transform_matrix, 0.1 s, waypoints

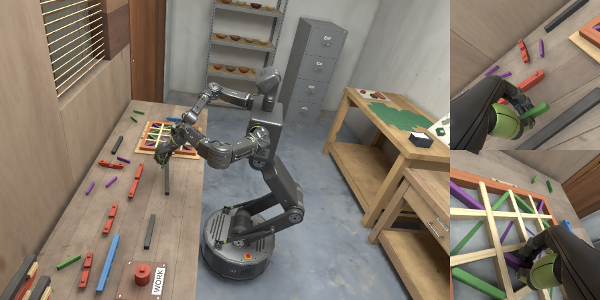R 510 -30 39, -2 -8 -100, 82 -57 3, 6, tips 15 36 124, 24 57 126, 6 57 125, -10 42 57, -22 41 52. L 481 287 94, 0 0 -100, -97 -22 0, 6, tips 15 -37 125, 24 -57 126, 6 -58 125, -11 -42 57, -22 -41 52. Base. Camera 106 1431 984, 6 -84 -54, -98 -16 14
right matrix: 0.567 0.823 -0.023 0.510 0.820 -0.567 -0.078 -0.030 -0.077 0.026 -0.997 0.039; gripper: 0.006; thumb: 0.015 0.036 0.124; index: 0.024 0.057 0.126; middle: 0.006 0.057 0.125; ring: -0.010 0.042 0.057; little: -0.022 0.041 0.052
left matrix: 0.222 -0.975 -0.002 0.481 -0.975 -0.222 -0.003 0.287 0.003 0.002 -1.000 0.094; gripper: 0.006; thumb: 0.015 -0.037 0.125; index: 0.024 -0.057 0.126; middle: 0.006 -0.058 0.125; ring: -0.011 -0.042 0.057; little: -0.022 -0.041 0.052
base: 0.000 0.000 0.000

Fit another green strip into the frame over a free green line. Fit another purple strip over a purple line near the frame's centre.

right matrix: 0.568 0.823 -0.001 0.508 0.822 -0.567 -0.044 -0.030 -0.037 0.024 -0.999 0.031; gripper: 0.000; thumb: 0.015 0.044 0.122; index: 0.023 0.054 0.124; middle: 0.006 0.053 0.124; ring: -0.010 0.042 0.058; little: -0.021 0.041 0.052
left matrix: 0.230 -0.973 -0.002 0.480 -0.973 -0.230 -0.007 0.287 0.006 0.003 -1.000 0.094; gripper: 0.000; thumb: 0.016 -0.046 0.122; index: 0.023 -0.053 0.125; middle: 0.006 -0.056 0.124; ring: -0.010 -0.042 0.058
